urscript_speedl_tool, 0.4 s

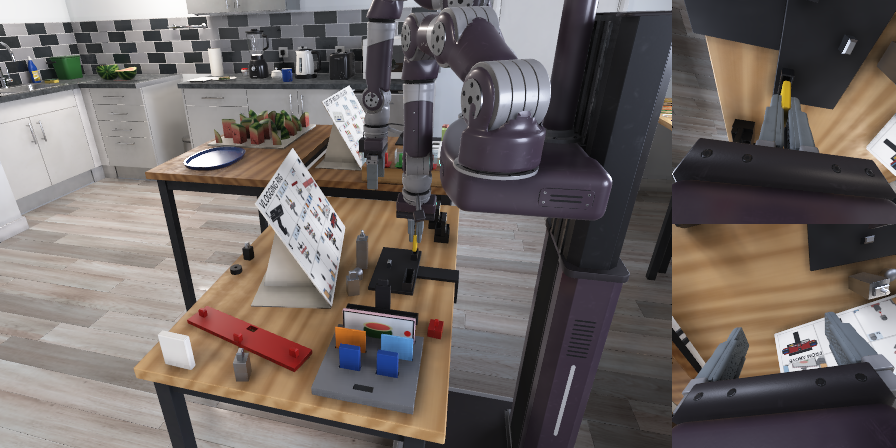R 99 415 1155, 0 100 0, -27 0 -96, 94. L 194 531 1019, 6 98 21, -96 0 27, 9. Base. Camera 607, -2 43 90, 100 3 0

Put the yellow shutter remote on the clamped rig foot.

speedl(in_tool([0.000, 0.000, 0.000, 0.00, 0.00, 0.00]), a=5) # right
rq_move(0) # right
speedl(in_tool([0.005, 0.001, 0.025, 0.00, 0.00, 0.00]), a=5) # left
rq_move(254) # left
set_base([0.000, 0.000, 0.000])
